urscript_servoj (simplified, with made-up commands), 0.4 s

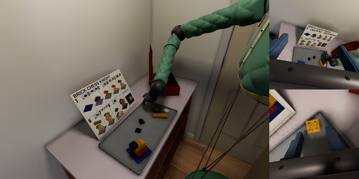R joints 73 25 -121 110 -149 85 -45, 631 -67 870, 50 -28 -82, -49 -87 0, 49. L joints 6 65 32 123 -88 84 28, 607 542 1471, 65 -41 -64, -16 -89 42, 110. Torso joints 914. Camera 264 652 1437, 48 -72 -50, -85 -53 -4
right: servoj([1.2768, 0.4371, -2.1195, 1.9246, -2.5972, 1.4821, -0.7794])
right: rq_move(141)
left: servoj([0.1070, 1.1409, 0.5589, 2.1435, -1.5369, 1.4712, 0.4886])
left: rq_move(0)
set_torso([0.914])

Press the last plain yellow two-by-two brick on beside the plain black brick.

right: servoj([1.2630, 0.4392, -2.1286, 1.8678, -2.6184, 1.4341, -0.7941])
right: rq_move(233)
left: servoj([0.1061, 1.1399, 0.5611, 2.1435, -1.5366, 1.4724, 0.4878])
